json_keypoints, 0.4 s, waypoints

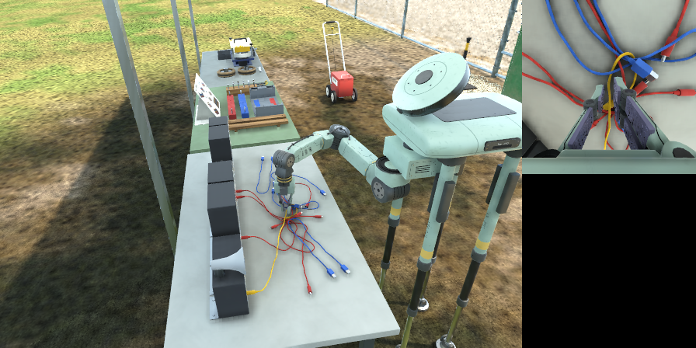R 629 -124 858, 0 0 -100, -96 29 0, 14. Base. Camera 820 1087 1808, -7 -85 -53, -99 12 -7
{"arm": {"points": [629.7, -124.0, 977.8, 645.9, -129.0, 857.7, 613.0, -118.9, 857.8]}, "base": [0.0, 0.0, 0.000]}

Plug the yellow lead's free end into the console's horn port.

{"arm": {"points": [629.4, -122.3, 964.2, 645.4, -127.2, 844.2, 613.0, -117.2, 844.2]}, "base": [0.2, 0.1, 0.000]}
